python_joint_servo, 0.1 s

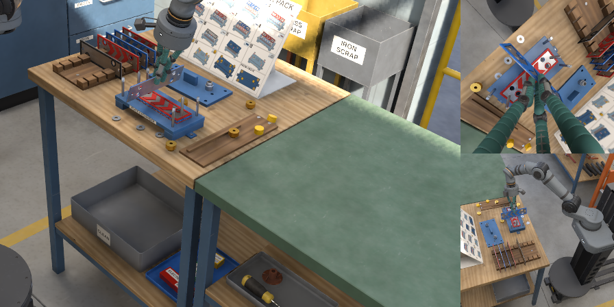R joints 41 4 49 73 -12 85 -78, 496 -338 980, -1 31 -95, -4 95 31, 9. Torso joints 819. Base. Camera -554 -1477 1812, 64 52 -57, 68 -73 10
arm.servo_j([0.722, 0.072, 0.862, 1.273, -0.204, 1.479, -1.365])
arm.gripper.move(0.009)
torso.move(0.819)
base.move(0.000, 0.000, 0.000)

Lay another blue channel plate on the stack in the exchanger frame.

arm.servo_j([0.712, 0.083, 0.874, 1.293, -0.189, 1.437, -1.321])
arm.gripper.move(0.000)
